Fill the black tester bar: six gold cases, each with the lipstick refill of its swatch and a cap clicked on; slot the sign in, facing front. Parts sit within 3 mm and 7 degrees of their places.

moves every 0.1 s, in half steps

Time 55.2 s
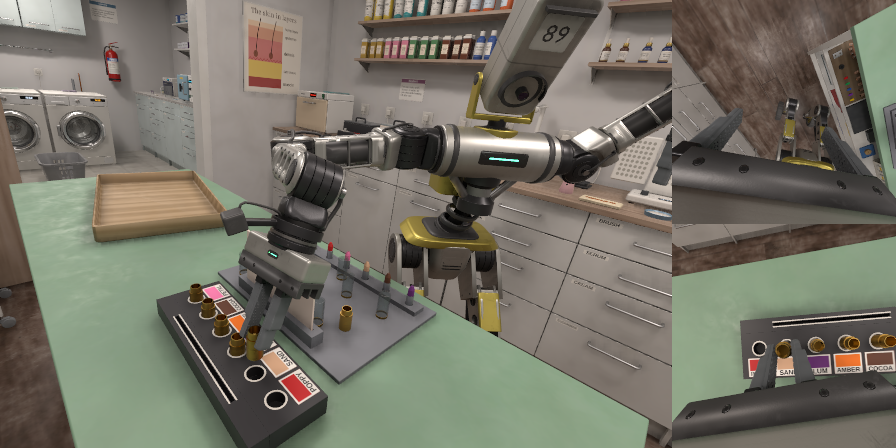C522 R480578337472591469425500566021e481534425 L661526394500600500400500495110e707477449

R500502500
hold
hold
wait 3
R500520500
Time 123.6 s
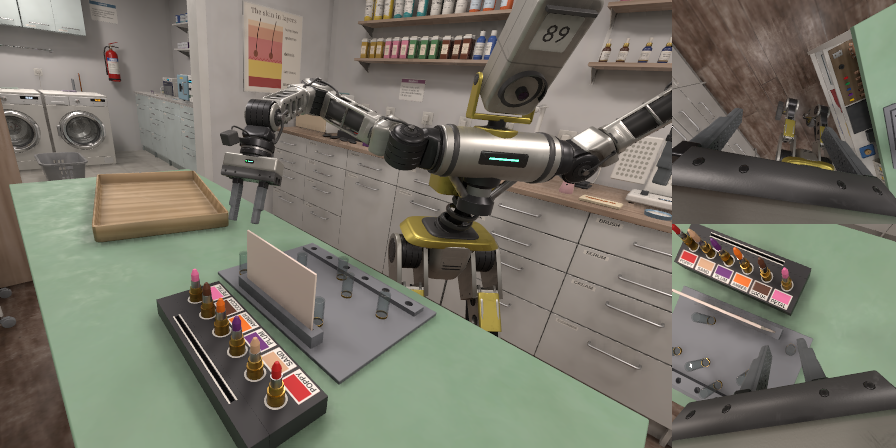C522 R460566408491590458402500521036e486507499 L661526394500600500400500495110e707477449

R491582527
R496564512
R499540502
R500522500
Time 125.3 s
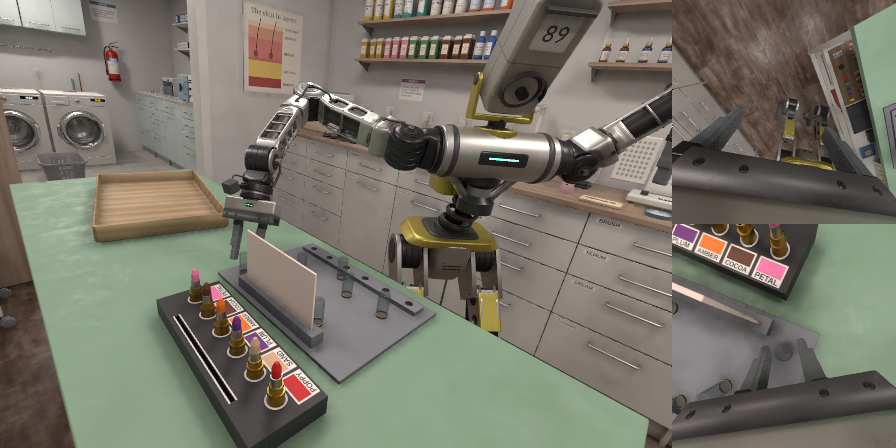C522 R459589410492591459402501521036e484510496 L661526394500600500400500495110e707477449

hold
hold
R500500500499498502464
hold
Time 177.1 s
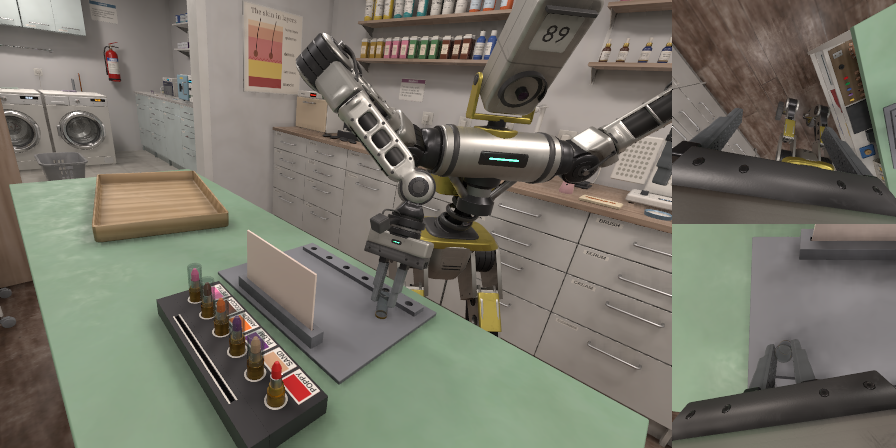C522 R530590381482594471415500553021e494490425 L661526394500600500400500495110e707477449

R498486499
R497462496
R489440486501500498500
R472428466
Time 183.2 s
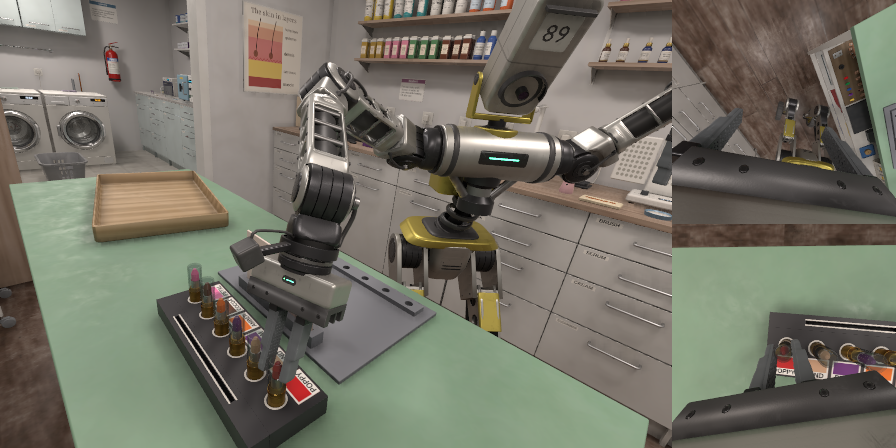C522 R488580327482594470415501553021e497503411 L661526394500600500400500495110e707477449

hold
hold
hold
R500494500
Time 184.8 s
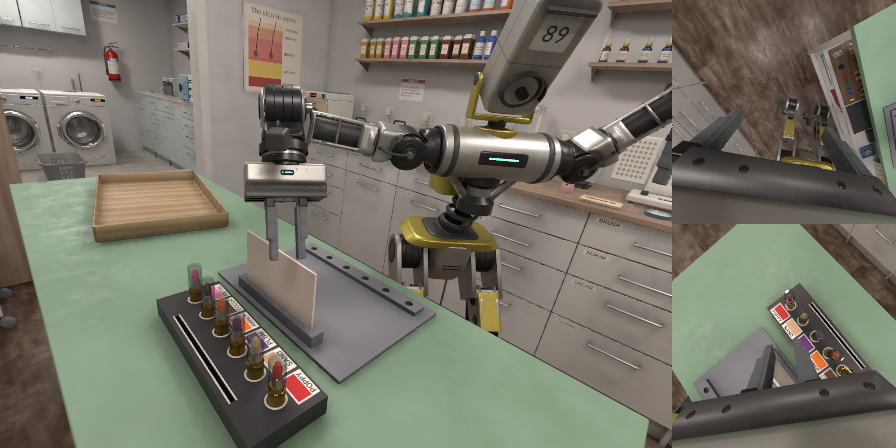C522 R488556357515588455405500468026e473519450 L661526394500600500400500495110e707477449

R502496568493444496500e496648521
R501502565496446496500e510618507
R498512557497458496500e513578506
R500516540497470496500
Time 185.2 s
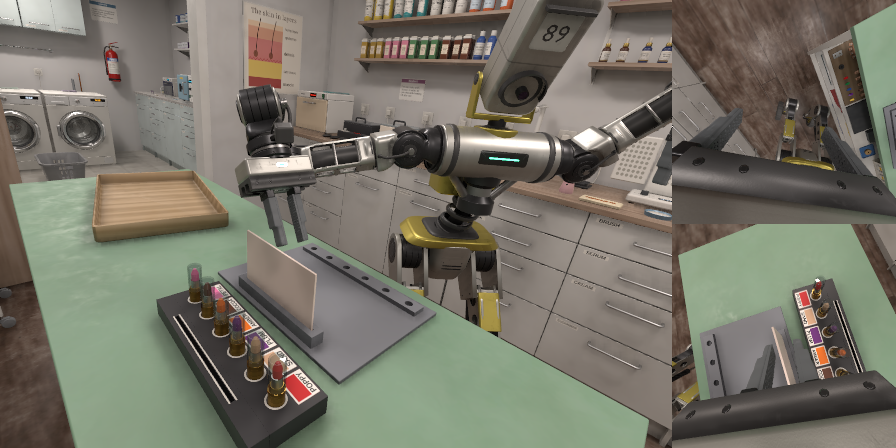C522 R488557369533585459422500437026e474546453 L661526394500600500400500495110e707477449

R500522522501484498500
R498522508
R497516501
R500510500500500500500
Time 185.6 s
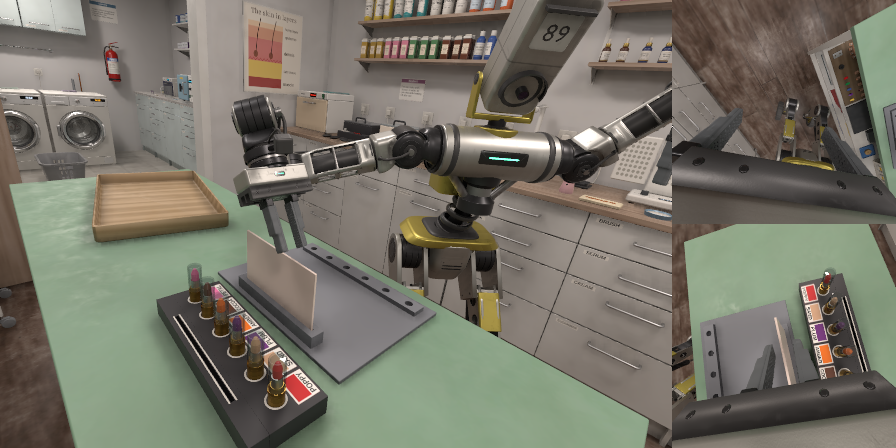C522 R488561370535585461425500434026e475550454 L661526394500600500400500495110e707477449

R500506500
hold
hold
hold
R507504499500498500500
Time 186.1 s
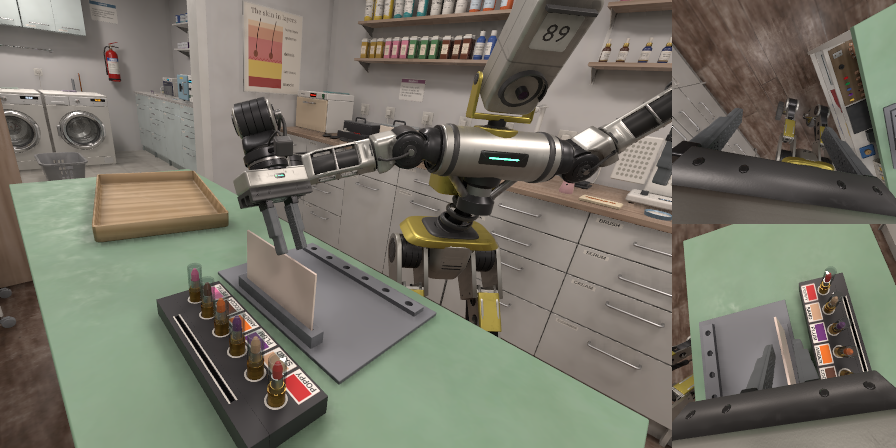C522 R488561370535585460425500433026e475551454 L661526394500600500400500495110e707477449

R514512498500496500500
R512530499500496500500
R504546500
R500550500
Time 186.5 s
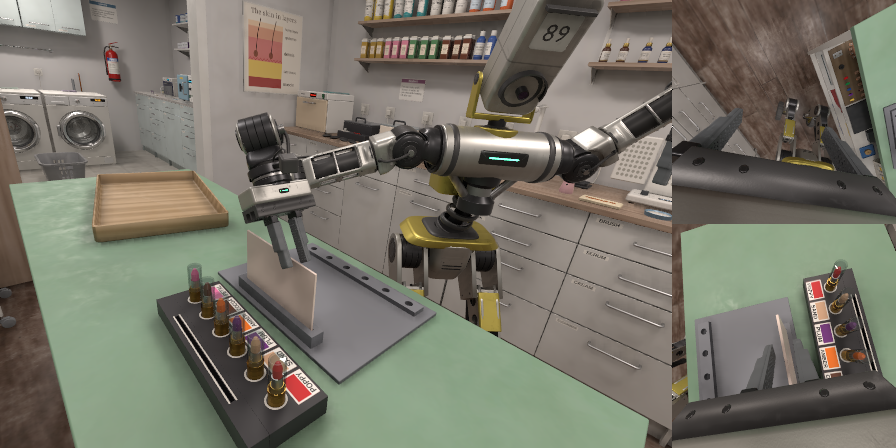C522 R490568370536585461427500432026e476554455 L661526394500600500400500495110e707477449

R500542500
R500532500
R500524500
R500516500
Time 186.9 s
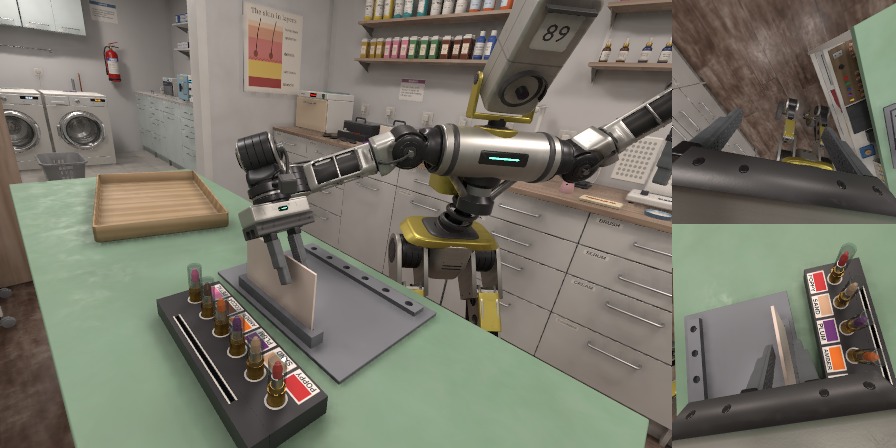C522 R490575370536585461427500432026e478558457 L661526394500600500400500495110e707477449

R500508500
R500504500
hold
hold
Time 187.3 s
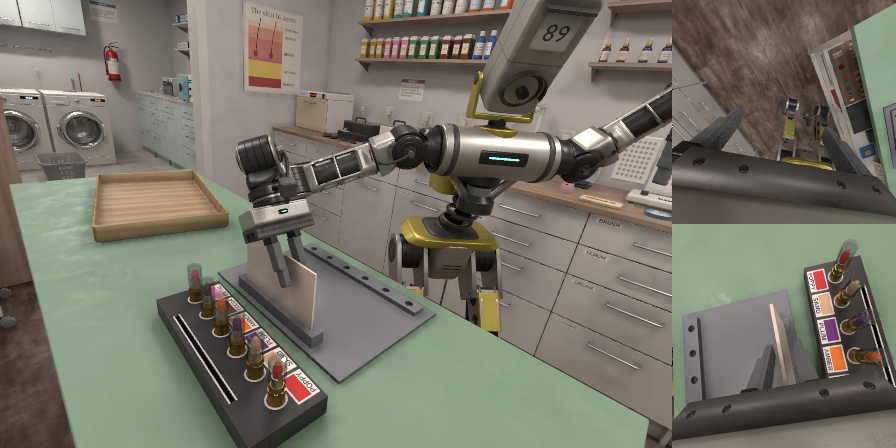C522 R490576370536585461427500432026e478559457 L661526394500600500400500495110e707477449

R500500500500500500474
hold
hold
hold
R500496500
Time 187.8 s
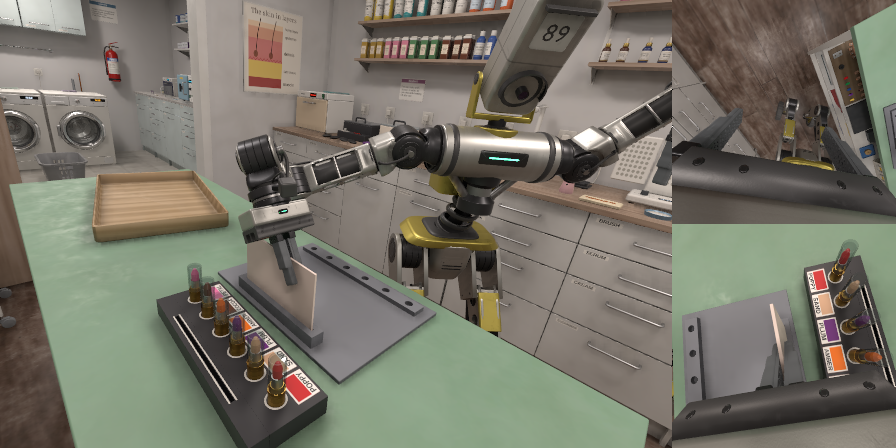C522 R490576370536585461427500432004e478559457 L661526394500600500400500495110e707477449

R500476500
R498450499
R496424494
R493410487
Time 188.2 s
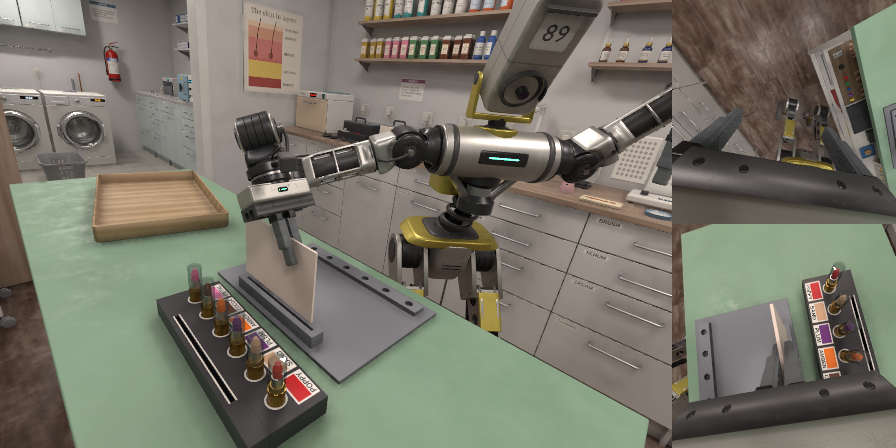C522 R490564369536585461427500432004e476553455 L661526394500600500400500495110e707477449

R484418474
R476434463
R467450454500502500500e491344496 Le499500502
R461466444500504500500e509334482
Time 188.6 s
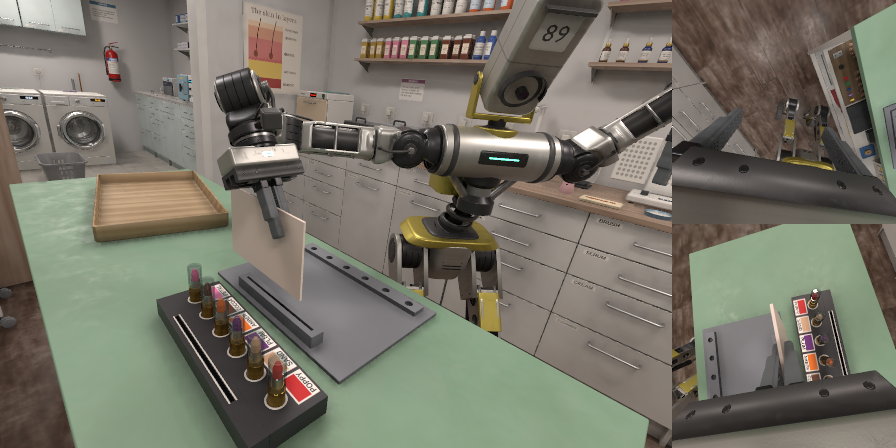C522 R485552363536585462427501432004e472527452 L661526394500600500400500495110e707477449

R459480435e529356452
R455494424500504500500e542394420
R447504418e552432396
R449524418497502501500e550478387
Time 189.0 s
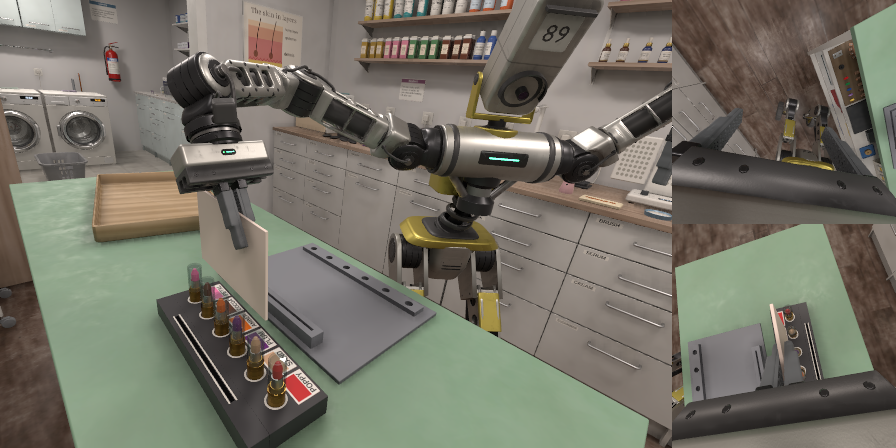C522 R475549348536585461425502434004e481503437 L661526394500600500400500495110e707477449

R455544424497502501500
R465560444
R480568468499502502500
R490558488
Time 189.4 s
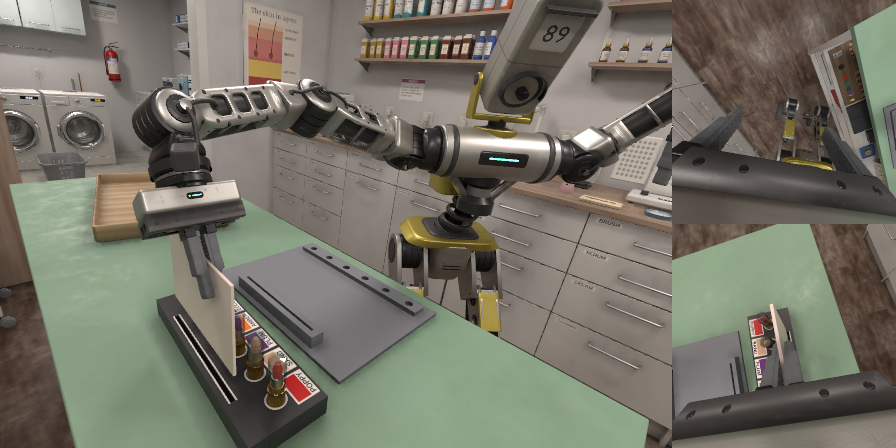C522 R469562335535585460424500435004e488510418 L661526394500600500400500495110e707477449

R495540497
R497522501
R499512502
R499506502
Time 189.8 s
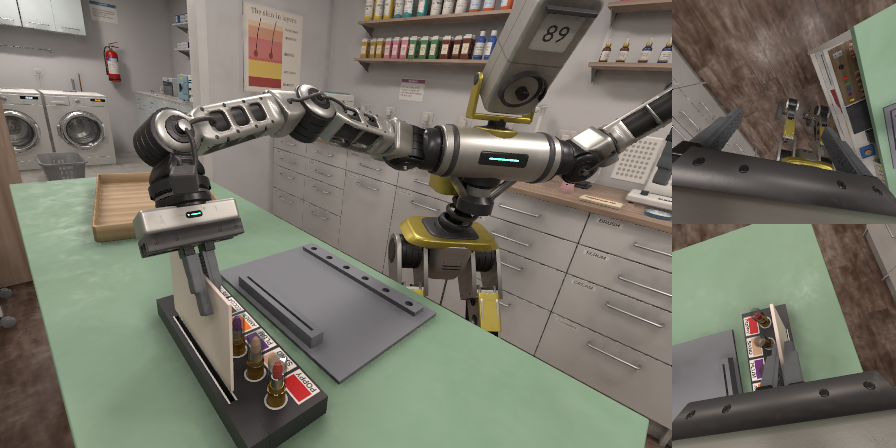C522 R468566335534585460424500435004e488512418 L661526394500600500400500495110e707477449

hold
hold
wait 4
R499512502
R499522502
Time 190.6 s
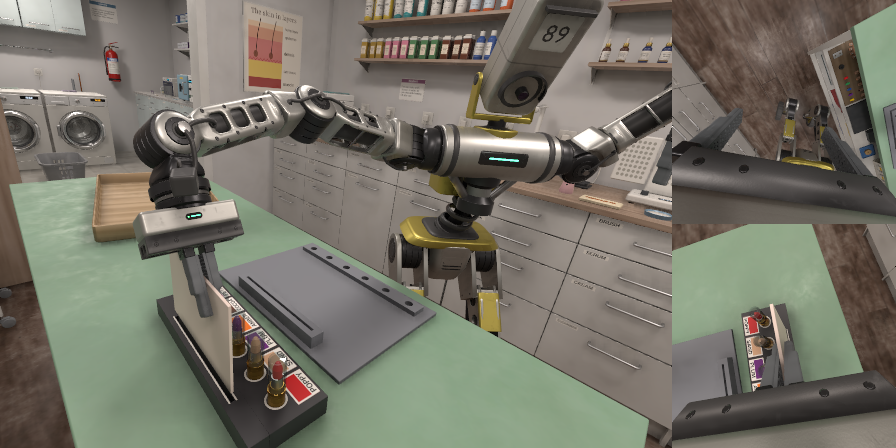C522 R468567335534585460424500435004e487513418 L661526394500600500400500495110e707477449

R499526502
R501522503
R501518503499500502500
R503516504498500504500e496490512
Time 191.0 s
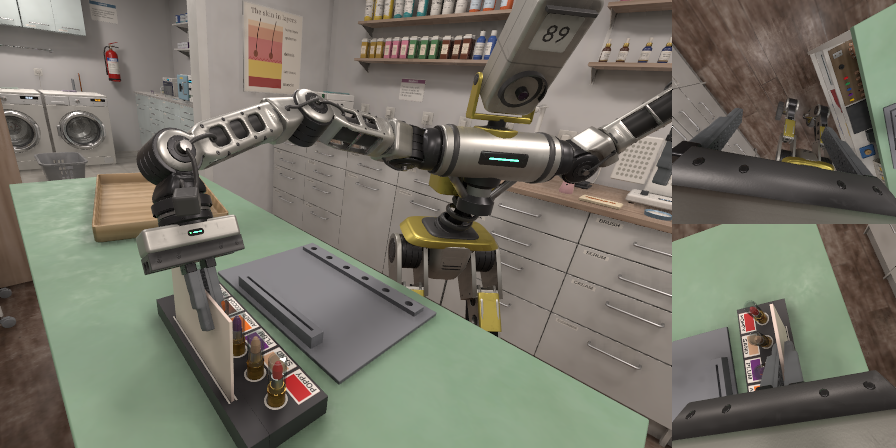C522 R468572335534585459424499435004e487514418 L661526394500600500400500495110e707477449

R503512504
R502506501
R502504501
hold
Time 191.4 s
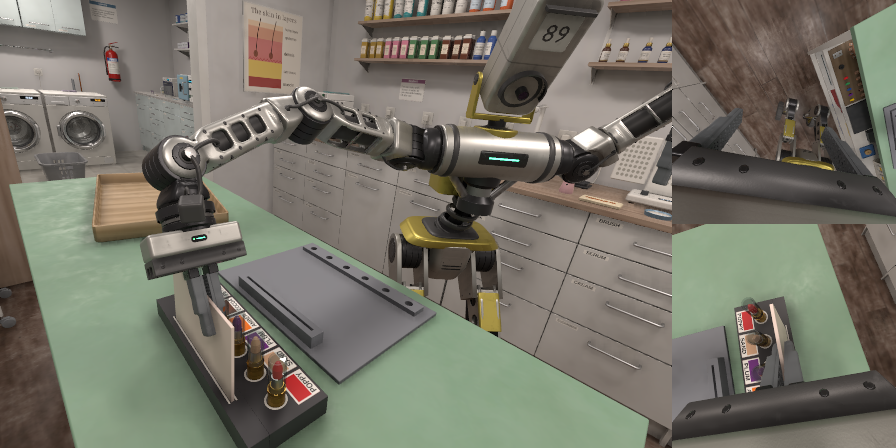C522 R468574335533585459424498435004e486513419 L661526394500600500400500495110e707477449

R502500501500500500500
hold
hold
R502500501500500500522
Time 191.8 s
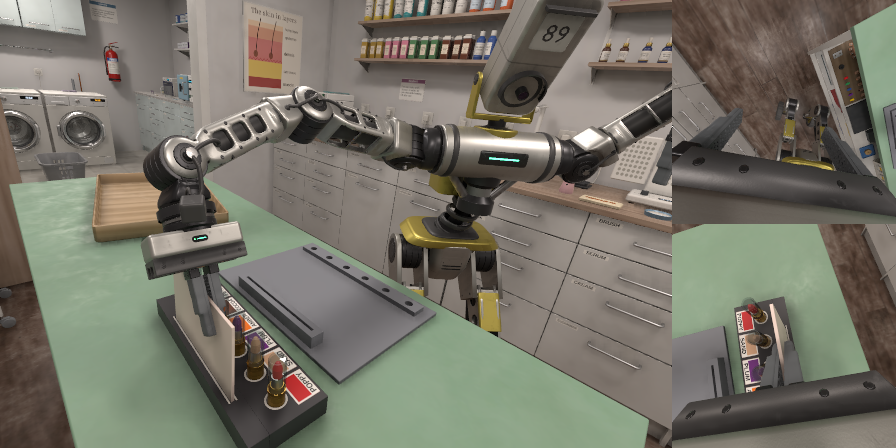C522 R468574335533585458424497435004e486513419 L661526394500600500400500495110e707477449

hold
hold
hold
R500498500
R500486500
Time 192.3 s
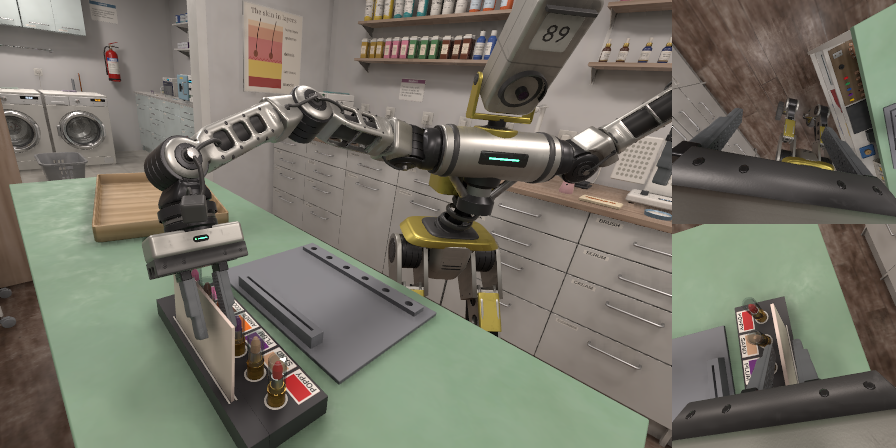C522 R469574336533585458424497435026e486513420 L661526394500600500400500495110e707477449

R500470500
R500448500
R499430502
R504420506
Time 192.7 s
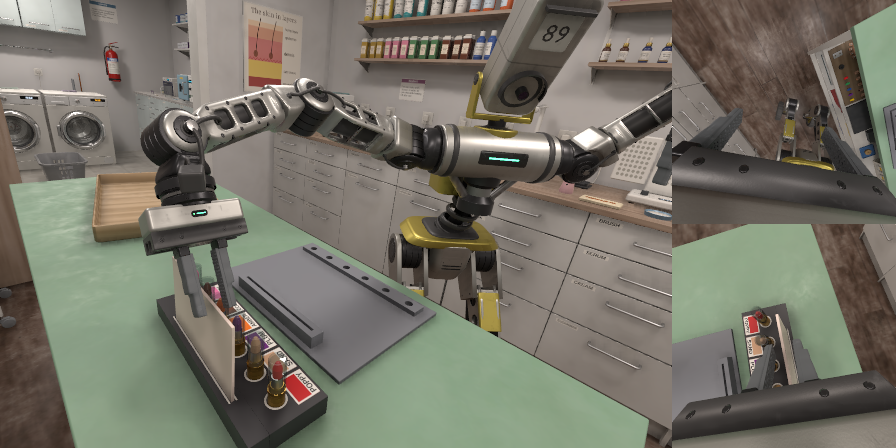C522 R468566336533585458424497435026e487509421 L661526394500600500400500495110e707477449

R509420513
R514430521
R517444524
R516462522
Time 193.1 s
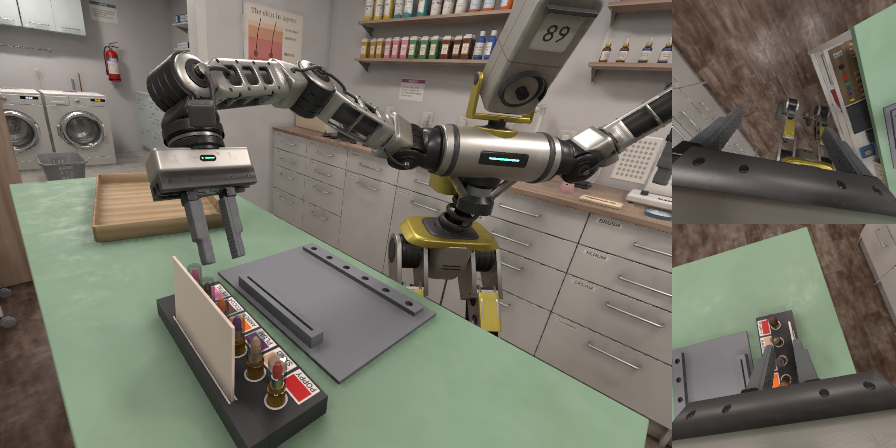C522 R471550339533585458424497435026e486501427 L661526394500600500400500495110e707477449

R512476517
R506488510
R501494503
R500498500
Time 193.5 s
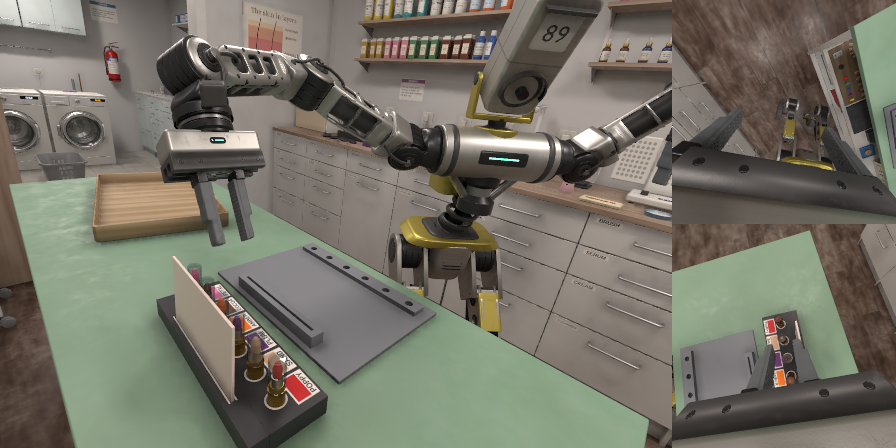C522 R472545342533585458424497435026e485499430 L661526394500600500400500495110e707477449

hold
hold
hold
hold
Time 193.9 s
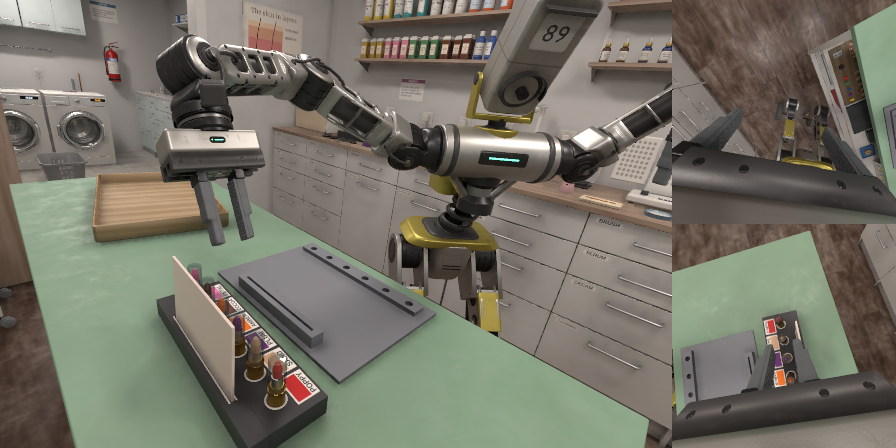C522 R473545342533585458424497435026e485499430 L661526394500600500400500495110e707477449

hold
hold
hold
hold
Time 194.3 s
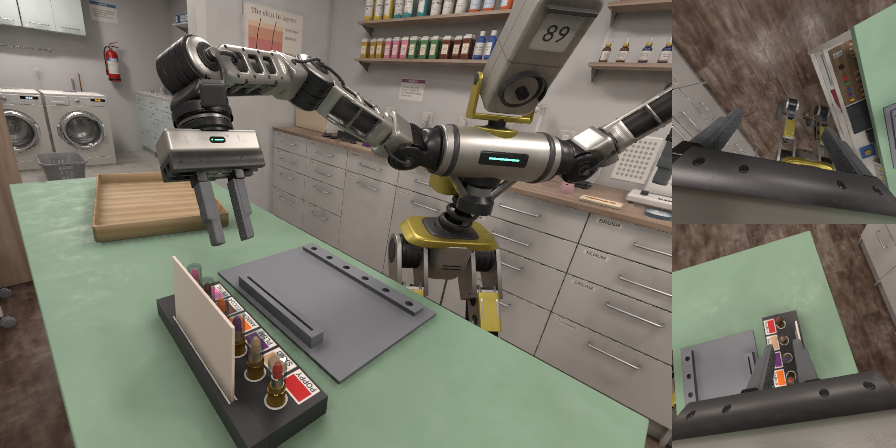C522 R473545342533585458424497435026e485499430 L661526394500600500400500495110e707477449

done
